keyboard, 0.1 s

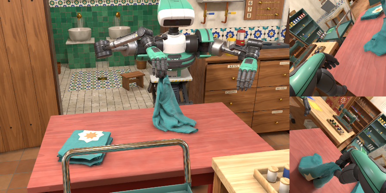R 73 395 1304, 6 99 -11, 48 -12 -87, 0, tips 17 43 122, 22 59 126, 4 57 125, -12 51 122, -28 53 109. L 450 447 1270, -9 99 -11, 47 14 87, 65, tips 15 -7 124, 21 -87 126, 4 -87 125, -13 -88 122, -28 -90 109. Base. Camera 644, -1 36 93, 100 1 0

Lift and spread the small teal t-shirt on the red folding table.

R> a6 f6 w5 i1 j1 L> a2 f5 s2
